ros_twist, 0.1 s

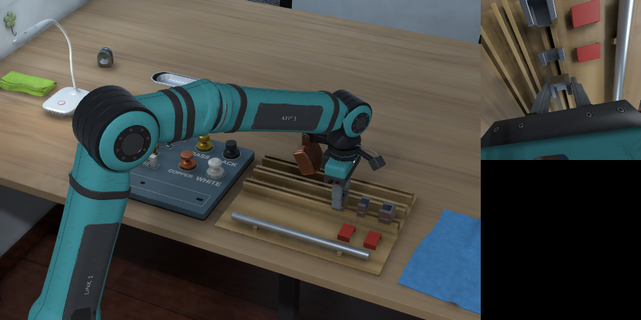R 629 -460 808, 0 0 -100, -99 16 0, 38. Camera -801 -661 1935, 78 24 -58, 28 -96 -2

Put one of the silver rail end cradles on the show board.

twist: {linear: {x: 0.000, y: 0.000, z: 0.000}, angular: {x: 0.00, y: 0.00, z: 0.00}}
gripper: {position: 0.000}
